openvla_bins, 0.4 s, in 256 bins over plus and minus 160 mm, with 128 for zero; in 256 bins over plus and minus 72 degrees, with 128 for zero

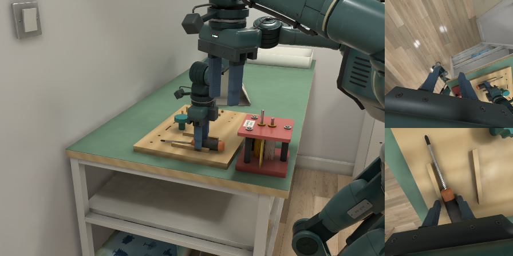R 27 40 1111, -1 92 39, 40 -36 84, 41. L 57 -61 676, -2 92 39, -53 -34 78, 46. Base. Camera 1310, 1 -92 -39

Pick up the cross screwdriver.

128 125 127 128 128 128 38 128 128 128 128 128 128 107 128 128 128
